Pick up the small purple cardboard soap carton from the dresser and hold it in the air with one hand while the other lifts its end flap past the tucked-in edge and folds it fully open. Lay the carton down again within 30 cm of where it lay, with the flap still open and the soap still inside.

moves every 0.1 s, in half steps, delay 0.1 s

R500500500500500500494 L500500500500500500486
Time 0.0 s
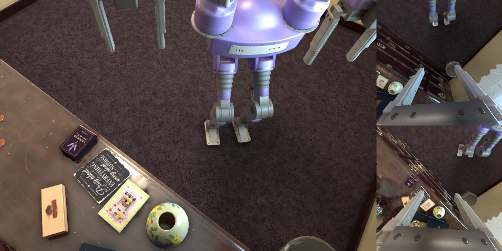C561 R481586337500600500599500513080e527542427 L575593339500600500599500513080e614544434

R497502499 L493502498498502501500
R490506497500504500500 L484504498494506502500
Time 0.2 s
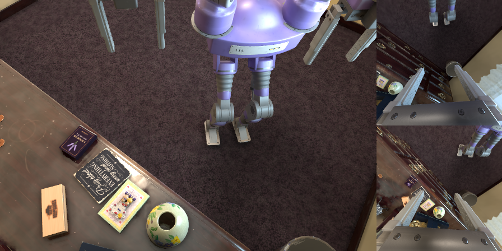C561 R480586337500600500599500513074e527542427 L575593339500600500599500513069e614544434

R483510494500506500500 L466510494491510504500
R473516491500508500500 L447516490486516508500
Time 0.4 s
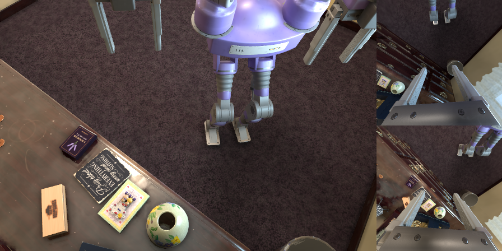C561 R479587337500600500599500511074e526542426 L572594338498600496600502509066e614543434

R463522486500512500500 L429520488480520510500
R453528484500516500500 L420522488478524510500
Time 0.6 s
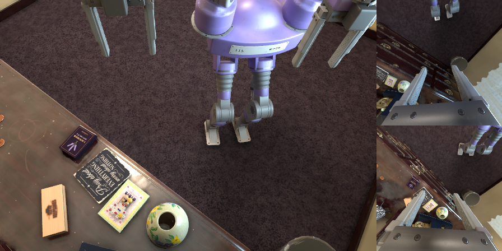C561 R475590335500600500600500507074e525543424 L564596337494599490600506501066e614543436

R448534481500518500500 L416522487476526511500
R445540480500520500500 L413522486477526513500
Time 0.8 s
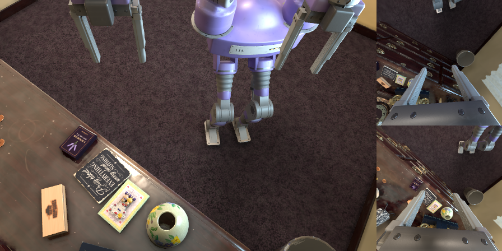C561 R469593333500600500600500500074e522545421 L555598336489598482599509491066e613543437

R445544480500522500500 L414522488475526514500
R443544481500520500500 L414522488475526512500
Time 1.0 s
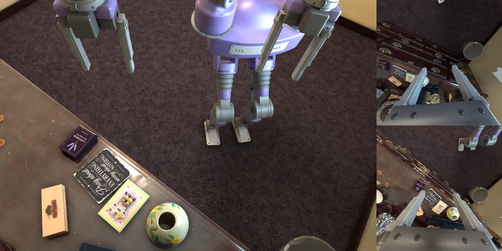C561 R463598331500600500600500492074e519546417 L546601334483595475597513480066e613542438

R446546482500520500500 L414522488476526511500
R448548481500520500500 L414522488476526511500
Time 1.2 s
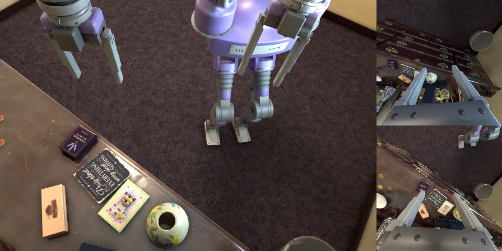C561 R458603329501600500599499484074e516549414 L536603333476592468594514470066e612543437

R451550482501520502500 L414520488477526513500
R453554484501520502500 L414520488477526513500
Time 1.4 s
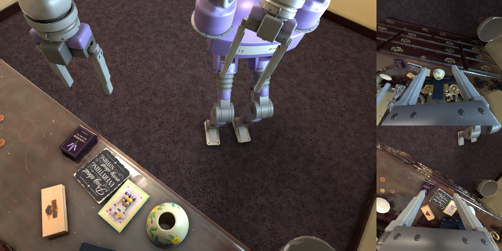C561 R452608327500600500597500477074e512551411 L527605332469588463590515460066e611543437

R458556484498522501500 L414520488475526512500
R460558485498522501500 L415520490475526512500
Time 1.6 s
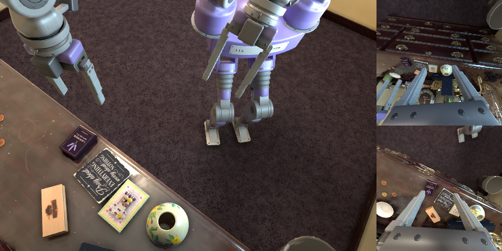C561 R447614326500600500595500469074e510553409 L518608330461582458585515450066e609544435

R463562488500520500500 L415520492476526511500
R468564489500520500500 L413520490477526513500
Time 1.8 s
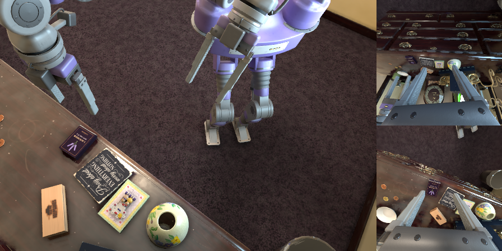C561 R443621324500600500592500462074e507555406 L509610329454577455579513440066e606545433

R475564490500520500500 L413520490477526513500
R480560493500518500500 L415520492476526511500
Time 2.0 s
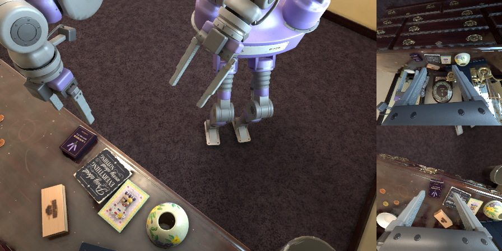C561 R440628323500600500589500455074e505558405 L499612328446570454572511432066e603546431

R486554497500512500500 L418520493476526511500
R490548497500508500500 L421518494478524510500
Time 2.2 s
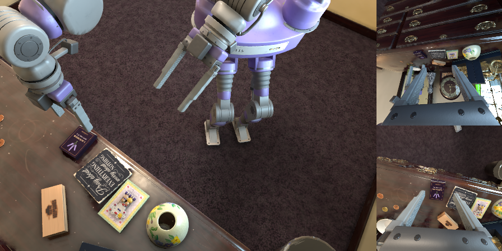C561 R439634323500600500587500450074e503559403 L490614327439564454565507424066e599549428

R495542498 L431516494480522510500
R497534499 L443512496484518508500
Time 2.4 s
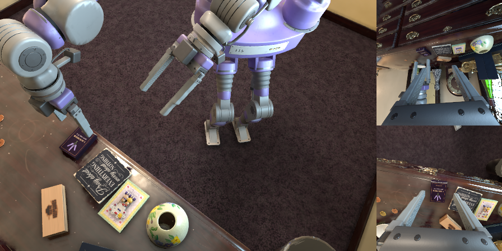C561 R438639322500600500586500449074e503560402 L482616327433558454558503419066e596551425

R500524500 L458510497489512506500
R500516500 L471506498493508505500
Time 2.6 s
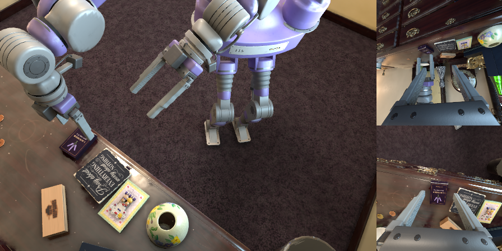C561 R438642322500600500586500449074e502561402 L477617326430555455554501416066e593553423

R500510500 L485504499495506504500
hold
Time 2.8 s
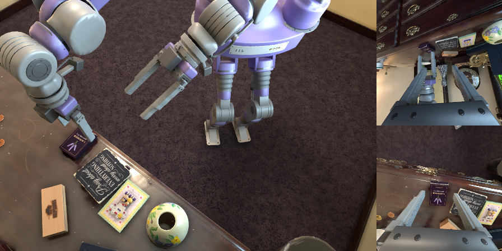C561 R438643322500600500586500449074e502561402 L475618326428553456552500415066e592554422

hold
R500500500500500500496
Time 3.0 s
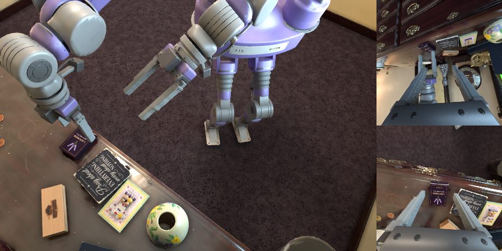C561 R438643322500600500586500449074e502561402 L475618326427552456552500415066e592554422

R500508500
R500518500
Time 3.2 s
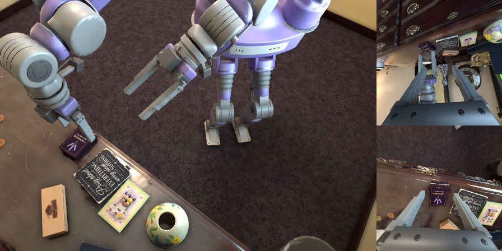C561 R438644322500600500586500449070e502561402 L475618326427552456552500415066e592554422

R500528500500500500496
R498534501
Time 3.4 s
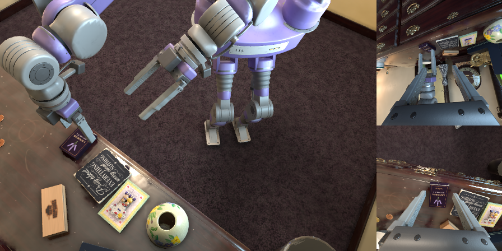C561 R438647322500600500586500449066e502561401 L476618326427553456552500415066e592554422

R498534501
R500528500
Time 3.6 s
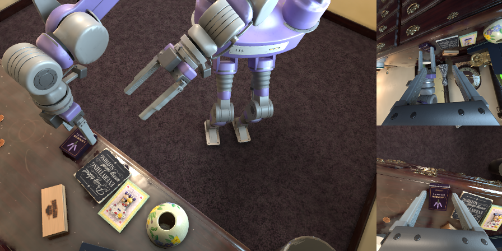C561 R438650323500600500586500449066e501562401 L476618326427553456552500415066e592554422

R500520500
R500512500
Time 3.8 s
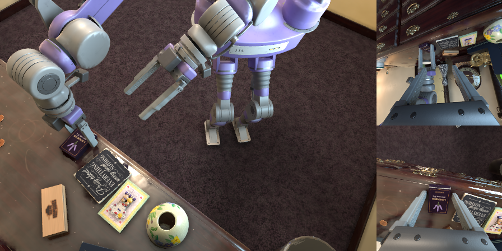C561 R438653323500600500586500449066e501563400 L475618326427553456552500415066e592554422

R500506500
hold
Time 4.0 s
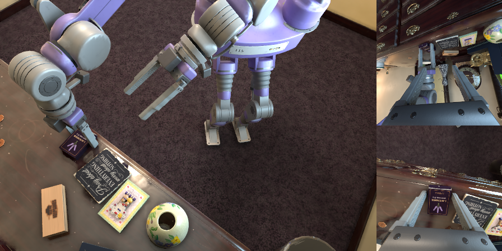C561 R438653323500600500586500449066e501563400 L475618326427553456552500415066e592554422

hold
R500500500500500500496
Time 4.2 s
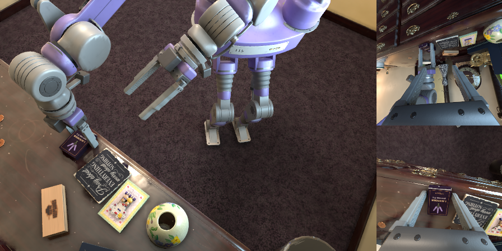C561 R438653323500600500586500449066e501563400 L476618326427553456552500415066e592554422

hold
hold
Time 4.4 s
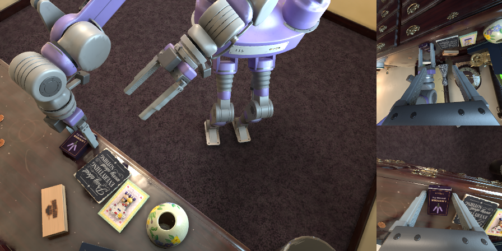C561 R438653323500600500586500449062e501563400 L476618326427553456552500415066e592554422

R500500500500500500496
hold
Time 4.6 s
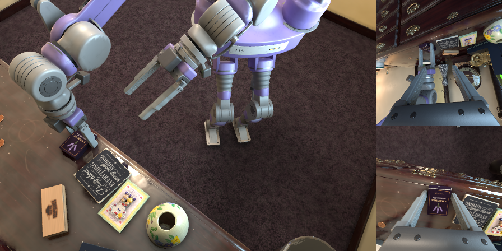C561 R438654323500600500586500449058e501563400 L475618326427553456552500415066e592554422

R500500500500500500496
hold
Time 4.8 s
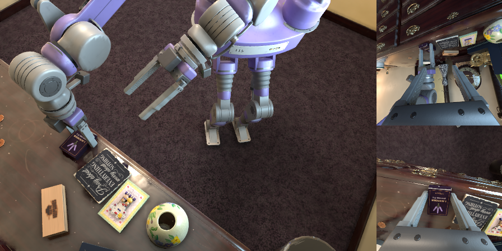C561 R438654323500600500586500449055e501563400 L476618326427553456552500415066e592554422

R500500500500500500496
hold
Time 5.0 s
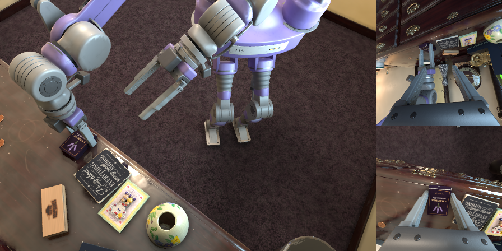C561 R438653323500600500586500449054e501563400 L476618326427553456552500415066e592554422

R500500500500500500496
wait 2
R500486500 L491502499
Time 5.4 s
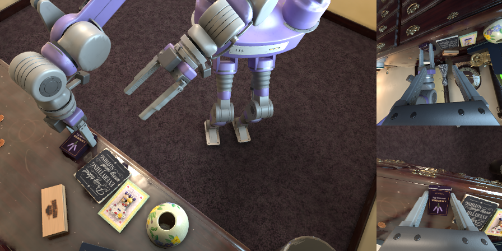C561 R438653323500600500586500449054e501563400 L475618326427553456552500415066e592554422

R502472499502504499500 L480508499
R502460499503514497500 L467514498
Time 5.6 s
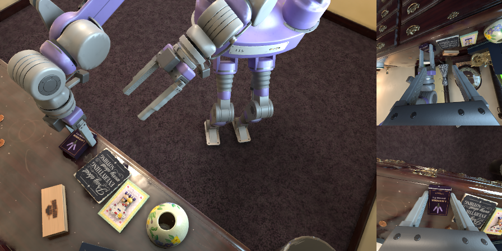C561 R438651322501600500585500448054e501563400 L474618326427553456552500415066e591555422

R504454499506524493500 L456520496
R507446497508530493500 L447522495
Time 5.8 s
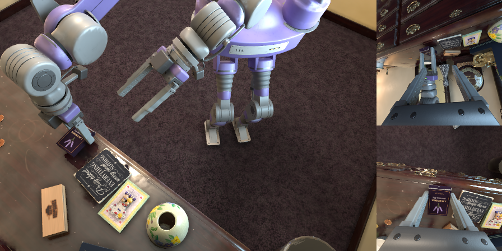C561 R438646322503600502581499441054e501563400 L469620325427553456552500415066e587557420

R511442496510534492500 L442524494
R516442492509534490500 L448522494
